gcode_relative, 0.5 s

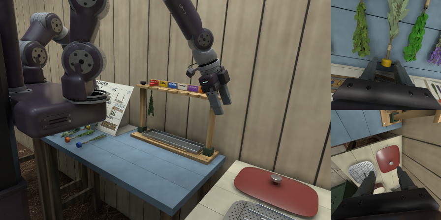R 364 -489 1121, 31 -31 -90, 95 0 32, 60. L 390 308 838, -13 0 -99, 0 100 0, 48. Base. Camera -288 -724 1277, 78 56 -26, 59 -80 5

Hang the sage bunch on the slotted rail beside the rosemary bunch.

T2 G91 G1 X0.2 Y-0.4 Z-0.6 A0.0 B0.1 C0.0 S18.6
